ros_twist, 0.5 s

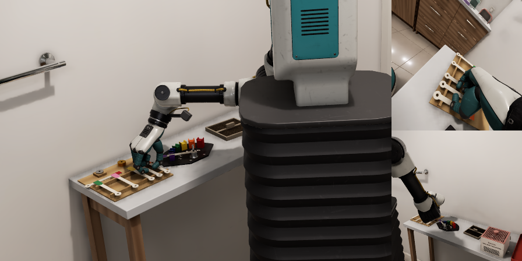R 438 -297 16, 0 1 -100, 69 72 1, 5, tips 18 32 107, 18 62 108, 6 44 74, -9 40 66, -22 39 59. Base. Camera 81 1389 840, 12 -92 -38, -99 -9 -9

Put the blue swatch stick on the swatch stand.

twist: {linear: {x: -0.001, y: 0.001, z: -0.004}, angular: {x: 0.00, y: 0.00, z: 0.00}}
gripper: {position: 0.005}
thumb: {thumb_x: 0.000, thumb_y: 0.000, thumb_z: 0.000}
index: {index_x: 0.000, index_y: 0.000, index_z: 0.000}
middle: {middle_x: 0.000, middle_y: 0.000, middle_z: 0.000}
ring: {ring_x: 0.000, ring_y: 0.000, ring_z: 0.000}
little: {little_x: 0.000, little_y: 0.000, little_z: 0.000}
cmd_vel: {linear: {x: 0.000, y: 0.000}, angular: {z: 0.000}}
